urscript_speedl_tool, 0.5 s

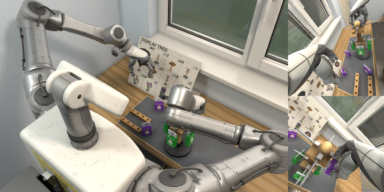R 166 908 740, 7 100 -7, 66 1 75, 43, tips 13 19 134, 26 79 136, 7 79 136, -11 47 60. L -54 875 988, -1 99 -10, -100 -1 0, 59, tips 12 -13 134, 26 -89 136, 7 -88 136, -11 -44 71. Base. Camera 1192, -3 72 69, 100 5 0

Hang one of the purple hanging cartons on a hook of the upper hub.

speedl(in_tool([-0.004, 0.004, -0.046, 0.00, 0.00, 0.00]), a=5) # right
rq_move(109) # right
set_thumb([-0.003, -0.017, -0.001]) # right
set_index([0.000, 0.020, 0.000]) # right
set_middle([-0.001, 0.020, 0.001]) # right
set_ring([0.000, -0.002, 0.009]) # right
speedl(in_tool([-0.076, -0.105, 0.198, 0.00, 0.52, 0.04]), a=5) # left
rq_move(108) # left
set_thumb([0.000, 0.000, 0.000]) # left
set_index([0.000, 0.000, 0.000]) # left
set_middle([0.000, 0.000, 0.000]) # left
set_ring([0.000, 0.000, 0.000]) # left
set_base([0.000, 0.000, 0.000])
